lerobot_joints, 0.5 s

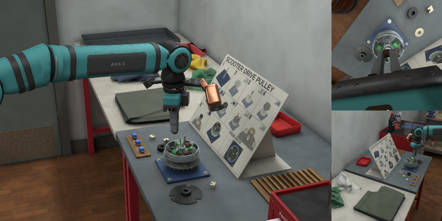R joints 4 7 90 -1 82 43, 734 -51 153, 1 -1 -100, 74 68 0, 15. Base. Camera -27 -1053 786, 53 74 -42, 81 -59 -1
{"j1.pos": 4.1, "j2.pos": 7.2, "j3.pos": 90.1, "j4.pos": -0.6, "j5.pos": 81.9, "j6.pos": 43.4, "grip.pos": 13, "forward.pos": 0.0, "left.pos": 0.0, "turn_left.pos": 0.0}

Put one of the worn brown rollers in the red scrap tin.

{"j1.pos": 11.5, "j2.pos": 12.1, "j3.pos": 79.5, "j4.pos": -2.5, "j5.pos": 76.9, "j6.pos": 12.5, "grip.pos": 0, "forward.pos": 0.0, "left.pos": 0.0, "turn_left.pos": 0.0}
